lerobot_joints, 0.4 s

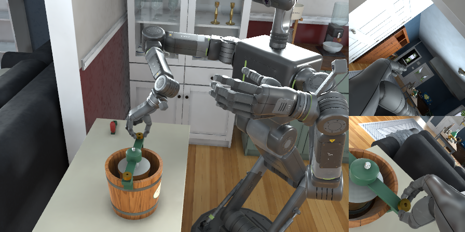R joints 98 42 -109 116 52 -85 109, 472 -188 243, 0 1 -100, 88 -48 -1, 22, tips 15 27 124, 24 64 125, 6 65 125, -10 43 56, -22 42 51. L joints 52 38 13 100 84 -64 72, 505 303 679, 25 -96 16, -96 -27 -11, 96, tips 15 12 123, 21 -106 124, 4 -106 125, -13 -107 122, -28 -104 102. Torso joints 335. Base. Camera 989 786 964, -49 -71 -50, -83 55 4
{"right_j1.pos": 97.6, "right_j2.pos": 41.8, "right_j3.pos": -109.1, "right_j4.pos": 115.9, "right_j5.pos": 52.2, "right_j6.pos": -84.6, "right_j7.pos": 109.0, "right_grip.pos": 23, "right_thumb_x.pos": 14.9, "right_thumb_y.pos": 27.3, "right_thumb_z.pos": 124.0, "right_index_x.pos": 23.9, "right_index_y.pos": 63.7, "right_index_z.pos": 125.2, "right_middle_x.pos": 6.4, "right_middle_y.pos": 64.9, "right_middle_z.pos": 125.5, "right_ring_x.pos": -10.1, "right_ring_y.pos": 42.7, "right_ring_z.pos": 55.5, "right_little_x.pos": -22.0, "right_little_y.pos": 41.8, "right_little_z.pos": 50.9, "left_j1.pos": 52.4, "left_j2.pos": 37.7, "left_j3.pos": 12.7, "left_j4.pos": 100.5, "left_j5.pos": 83.7, "left_j6.pos": -64.2, "left_j7.pos": 72.5, "left_grip.pos": 100, "left_thumb_x.pos": 15.0, "left_thumb_y.pos": 12.0, "left_thumb_z.pos": 123.1, "left_index_x.pos": 21.1, "left_index_y.pos": -105.7, "left_index_z.pos": 124.2, "left_middle_x.pos": 4.0, "left_middle_y.pos": -106.2, "left_middle_z.pos": 125.3, "left_ring_x.pos": -12.6, "left_ring_y.pos": -106.9, "left_ring_z.pos": 121.5, "left_little_x.pos": -28.2, "left_little_y.pos": -104.4, "left_little_z.pos": 102.2, "t1.pos": 334.6, "forward.pos": 0.0, "left.pos": 0.0, "turn_left.pos": 0.0}

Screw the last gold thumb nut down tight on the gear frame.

{"right_j1.pos": 96.9, "right_j2.pos": 27.2, "right_j3.pos": -108.7, "right_j4.pos": 98.2, "right_j5.pos": 73.3, "right_j6.pos": -104.9, "right_j7.pos": 146.9, "right_grip.pos": 7, "right_thumb_x.pos": 15.1, "right_thumb_y.pos": 33.7, "right_thumb_z.pos": 123.0, "right_index_x.pos": 23.9, "right_index_y.pos": 60.7, "right_index_z.pos": 124.2, "right_middle_x.pos": 6.3, "right_middle_y.pos": 60.1, "right_middle_z.pos": 123.7, "right_ring_x.pos": -10.1, "right_ring_y.pos": 42.8, "right_ring_z.pos": 56.5, "right_little_x.pos": -21.6, "right_little_y.pos": 41.8, "right_little_z.pos": 50.8, "left_j1.pos": 51.9, "left_j2.pos": 37.6, "left_j3.pos": 13.0, "left_j4.pos": 100.8, "left_j5.pos": 83.8, "left_j6.pos": -64.1, "left_j7.pos": 72.3, "left_grip.pos": 100, "left_thumb_x.pos": 15.0, "left_thumb_y.pos": 11.9, "left_thumb_z.pos": 123.1, "left_index_x.pos": 21.1, "left_index_y.pos": -105.6, "left_index_z.pos": 124.2, "left_middle_x.pos": 4.0, "left_middle_y.pos": -106.2, "left_middle_z.pos": 125.3, "left_ring_x.pos": -12.6, "left_ring_y.pos": -106.9, "left_ring_z.pos": 121.5, "left_little_x.pos": -28.2, "left_little_y.pos": -104.4, "left_little_z.pos": 102.2, "t1.pos": 336.8, "forward.pos": 0.0, "left.pos": 0.1, "turn_left.pos": 0.0}
